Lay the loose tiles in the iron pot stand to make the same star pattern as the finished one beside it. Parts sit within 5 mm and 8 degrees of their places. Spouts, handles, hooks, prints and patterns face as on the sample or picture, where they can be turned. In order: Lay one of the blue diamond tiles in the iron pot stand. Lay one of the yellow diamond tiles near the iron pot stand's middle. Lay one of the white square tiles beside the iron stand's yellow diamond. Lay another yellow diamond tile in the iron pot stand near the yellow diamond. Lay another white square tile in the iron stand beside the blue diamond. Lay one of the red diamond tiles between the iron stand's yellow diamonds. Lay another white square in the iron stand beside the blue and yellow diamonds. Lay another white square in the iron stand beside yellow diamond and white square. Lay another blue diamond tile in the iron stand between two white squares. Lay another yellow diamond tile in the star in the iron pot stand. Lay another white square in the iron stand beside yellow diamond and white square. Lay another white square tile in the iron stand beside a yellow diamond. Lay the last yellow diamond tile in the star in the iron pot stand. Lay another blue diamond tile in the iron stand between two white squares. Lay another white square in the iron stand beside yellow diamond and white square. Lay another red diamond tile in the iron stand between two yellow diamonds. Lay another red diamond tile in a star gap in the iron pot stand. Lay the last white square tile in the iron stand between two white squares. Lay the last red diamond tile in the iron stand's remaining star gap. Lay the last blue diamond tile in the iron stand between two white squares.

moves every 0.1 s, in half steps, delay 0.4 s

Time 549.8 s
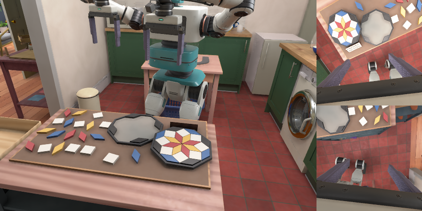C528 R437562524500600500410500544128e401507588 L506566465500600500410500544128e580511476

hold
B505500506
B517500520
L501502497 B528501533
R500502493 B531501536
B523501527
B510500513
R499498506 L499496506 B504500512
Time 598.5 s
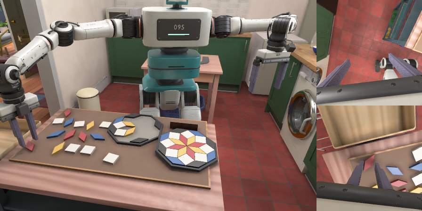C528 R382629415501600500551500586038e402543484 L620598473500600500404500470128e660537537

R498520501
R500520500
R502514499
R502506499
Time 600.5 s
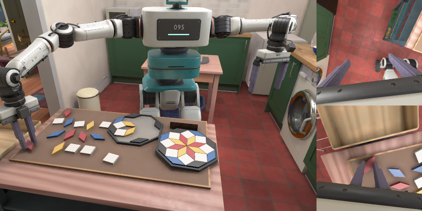C528 R382630415500600500551500586028e402543485 L620598473500600500404500470128e660537537

R593496532502466499500
R597500532502466499500
R596500535501466497500e495492508
R595500533501468497500
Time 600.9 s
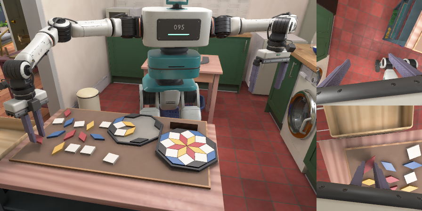C528 R394626419499600499535501594028e397539493 L620598473500600500404500470128e660537537

R595500533502468499500
R595500533502466499500
R595500533502466499500
R595500533499466498500
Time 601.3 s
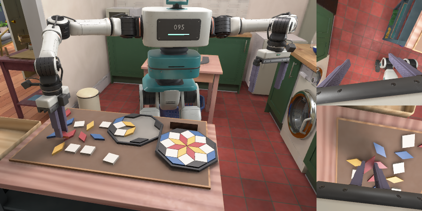C528 R415625426499600500510501600028e395538496 L620598473500600500404500470128e660537537

R597500532499466498500e518492472
R595502533502468499500e525490464
R593506532502468499500e528488462
R587508531502466499500
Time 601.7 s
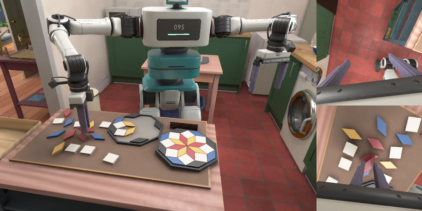C528 R436625433499600500484500599028e396537493 L620598473500600500404500470128e660537537

R578508527502468499500
R559508520499474498500
R541508513499480498500
R524506509502488499500
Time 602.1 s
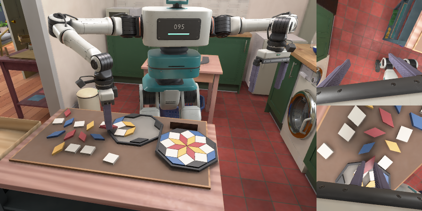C528 R456626440499600500460500591028e403535484 L620598473500600500404500471128e660537537

R512502504502494499500
R504500500
hold
R500500500
